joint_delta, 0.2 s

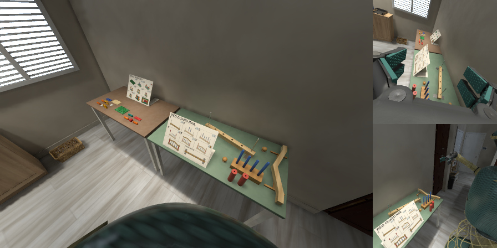R joints 141 101 67 127 -42 -55 142, 527 -367 663, 44 84 -32, 89 -45 4, 112. Torso joints 789. Base. Camera 129 23 884, 69 26 -68, 35 -94 0

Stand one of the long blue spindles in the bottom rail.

R500501501501499500502500 B504500557
